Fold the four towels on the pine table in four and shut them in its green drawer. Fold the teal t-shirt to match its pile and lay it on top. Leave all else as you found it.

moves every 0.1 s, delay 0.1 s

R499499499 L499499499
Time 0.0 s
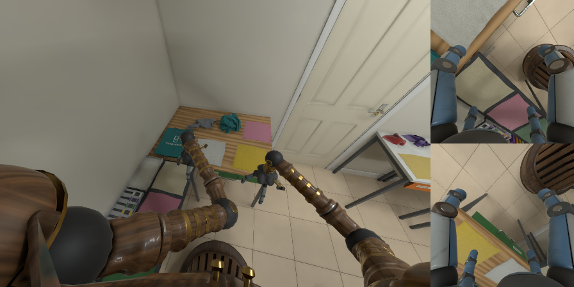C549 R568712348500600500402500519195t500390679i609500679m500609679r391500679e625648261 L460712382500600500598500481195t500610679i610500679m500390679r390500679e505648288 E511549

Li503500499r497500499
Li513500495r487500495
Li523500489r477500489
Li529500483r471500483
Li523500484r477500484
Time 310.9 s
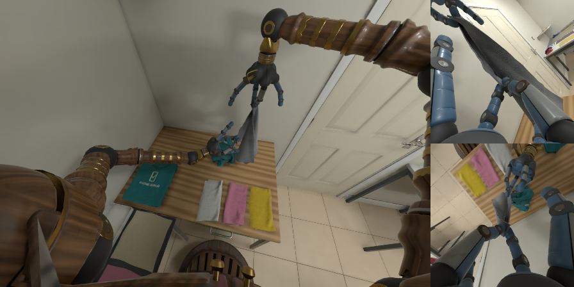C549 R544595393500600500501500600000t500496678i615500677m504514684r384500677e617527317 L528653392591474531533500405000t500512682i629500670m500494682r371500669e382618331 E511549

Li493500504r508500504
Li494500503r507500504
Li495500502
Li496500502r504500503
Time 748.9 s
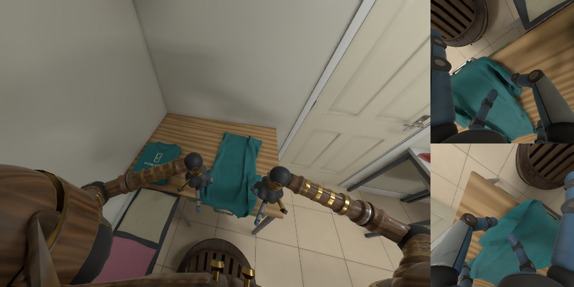C549 R565697326502600508412498547036t500472679i646500657m500528679r357500660e648626260 L475698345502600509400502496037t500528679i644500659m500472679r354500657e378642304 E511549

R510494522499514501500 L497494521498486499500e506498510
R509496522499514500500 L498496521499485500500e504491517
R509498523499515500500 L500498521499485500500e507494516
R507499524499515501500 L501499521499485500500e507494516
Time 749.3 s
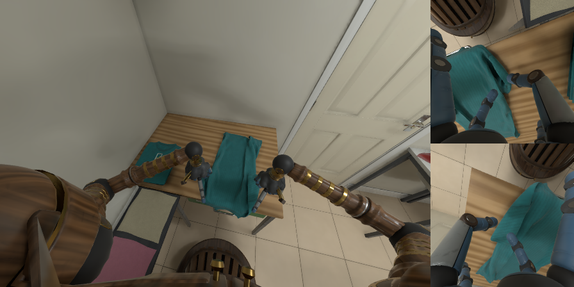C549 R570695336502600505424498565036t500472679i646500657m500528679r357500660e645628263 L474696355501600505404502474037t500528679i644500659m500472679r354500657e380641310 E511549

R507499524499515501500 L501499520499485500500e506491518
R508499524499515500500 L501499520499485500500e508494514
R507499524499516500500 L501499520498485499500e511501509
R507499523499515501500 L501499519498485499500
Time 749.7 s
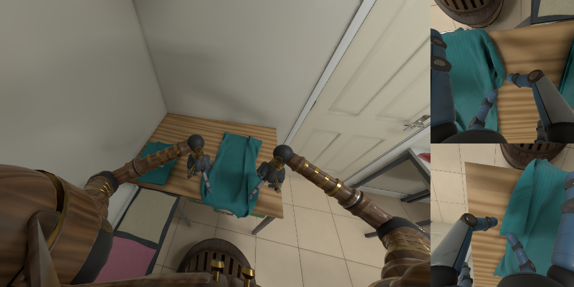C549 R573695347501600501441500581036t500472679i646500657m500528679r357500660e640631268 L475696364500600502412501452037t500528679i644500659m500472679r354500657e384639315 E511549

R506499518499512501500 L501499515499488500500
R504499513500508500500 L501499510500492500500
R502500506501504500500 L501500504500496500500
hold
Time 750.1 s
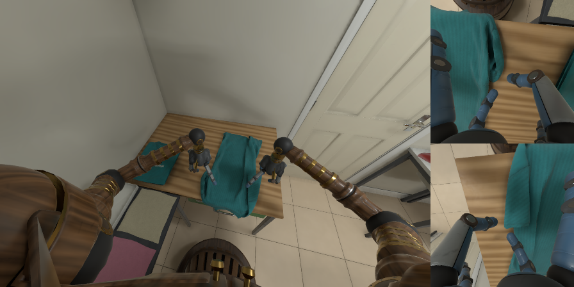C549 R575695354500600499455501589036t500472679i646500657m500528679r357500660e638632271 L476695370500600500421500438037t500528679i644500659m500472679r354500657e387640316 E511549

L499499499501500500500
R499499499
R499499499500501499500t500497500m500503500 Lt500503500m500497500
R499502500500504499500t500495500m500505500 L500503499500497500500t500505500m500495500
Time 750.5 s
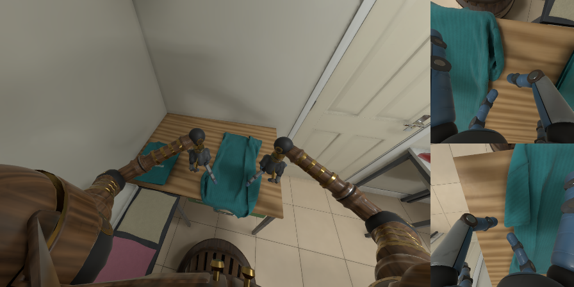C549 R575695354500600500456500590036t500472679i646500657m500528679r357500660e638632271 L475695370500600500421500438037t500528679i644500659m500472679r354500657e387640317 E511549

R498506501500507500500 L501506499500493500500
R497509502500512500500 L501509498500490500500
R496511503500515500500 L502511497500487500500
R495513503500516500500 L502513497500486500500
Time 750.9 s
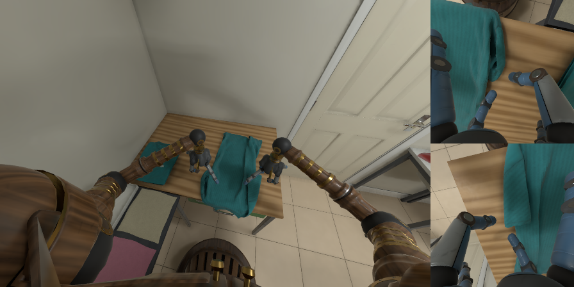C549 R574698355501600499469501595046t500467679i646500657m500533679r357500660e634636271 L476699370500600500429500429046t500533679i644500659m500467679r354500657e389644313 E511549

R496513503501517500500 L502513498501486500500
R496513503501517500500 L502513498501486500500
R496513503501517499500 L502512497500486500500
R496513503500516499500 L502512497500486500500e508508493
